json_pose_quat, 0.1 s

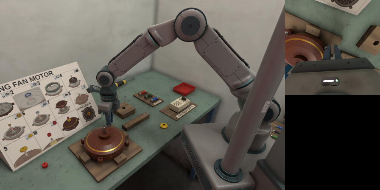R 248 534 62, -1 0 -100, 91 -41 -1, 11. Camera -416 515 590, 85 -16 -51, -16 -99 5
{"arm": {"position": [0.248, 0.534, 0.062], "rotation": [0.001, -0.839, -0.545, 0.004], "gripper": 0.011}}

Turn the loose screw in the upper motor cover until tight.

{"arm": {"position": [0.241, 0.523, 0.061], "rotation": [0.001, -0.839, -0.545, 0.006], "gripper": 0.012}}
